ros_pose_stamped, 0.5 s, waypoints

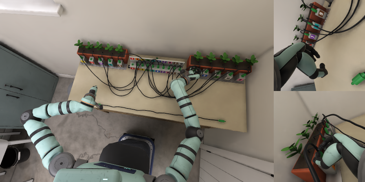R 750 -363 95, 95 -11 -28, -14 -99 -10, 0, tips 15 30 90, 16 43 91, 5 37 54. L 483 280 73, 2 37 -93, -100 -3 -4, 11, tips 14 -23 91, 15 -56 91, 6 -37 62. Base. Camera 311 -139 940, 25 15 -96, 18 -98 -10
right_pose: {position: {x: 0.7496, y: -0.3634, z: 0.0954}, orientation: {x: 0.796, y: -0.085, z: 0.599, w: 0.003}}
right_gripper: {position: 0.0000}
right_thumb: {thumb_x: 0.0147, thumb_y: 0.0302, thumb_z: 0.0897}
right_index: {index_x: 0.0162, index_y: 0.0435, index_z: 0.0910}
right_middle: {middle_x: 0.0054, middle_y: 0.0367, middle_z: 0.0540}
left_pose: {position: {x: 0.4833, y: 0.2796, z: 0.0734}, orientation: {x: -0.707, y: 0.681, z: 0.123, w: 0.144}}
left_gripper: {position: 0.0110}
left_thumb: {thumb_x: 0.0144, thumb_y: -0.0226, thumb_z: 0.0907}
left_index: {index_x: 0.0146, index_y: -0.0557, index_z: 0.0914}
left_middle: {middle_x: 0.0057, middle_y: -0.0368, middle_z: 0.0625}
base: {forward: 0.0000, left: 0.0000, turn_left: 0.000}

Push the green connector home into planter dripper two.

right_pose: {position: {x: 0.7510, y: -0.3640, z: 0.0821}, orientation: {x: 0.796, y: -0.085, z: 0.599, w: 0.003}}
right_thumb: {thumb_x: 0.0166, thumb_y: 0.0445, thumb_z: 0.0819}
right_index: {index_x: 0.0189, index_y: 0.0297, index_z: 0.0811}
right_middle: {middle_x: 0.0054, middle_y: 0.0377, middle_z: 0.0533}
left_pose: {position: {x: 0.4825, y: 0.2803, z: 0.0736}, orientation: {x: -0.707, y: 0.681, z: 0.123, w: 0.144}}
left_thumb: {thumb_x: 0.0145, thumb_y: -0.0229, thumb_z: 0.0902}
left_index: {index_x: 0.0144, index_y: -0.0563, index_z: 0.0914}
left_middle: {middle_x: 0.0057, middle_y: -0.0368, middle_z: 0.0626}
base: {forward: 0.0001, left: 0.0000, turn_left: 0.000}
